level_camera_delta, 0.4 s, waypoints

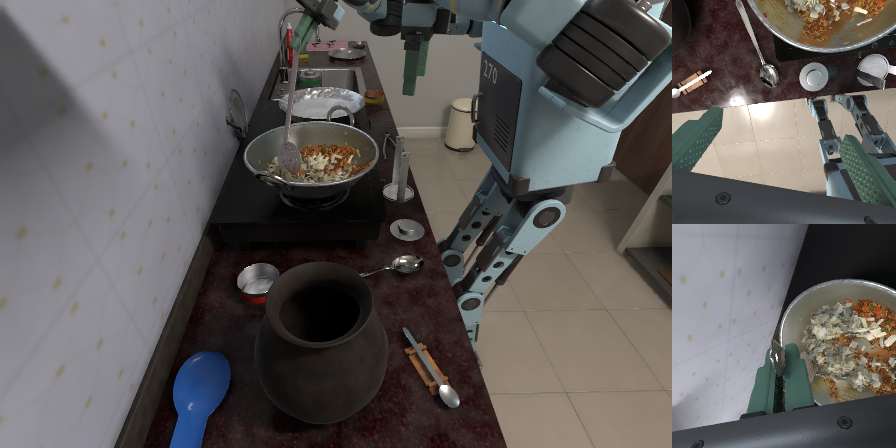R -91 203 915, -54 78 -31, 62 62 48, 5. L 143 211 692, 0 100 -1, 33 1 94, 108. Base. Camera 1453, -1 62 78, 100 1 0

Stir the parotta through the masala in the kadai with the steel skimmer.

R501494459512494512495 L500500500 B500500500
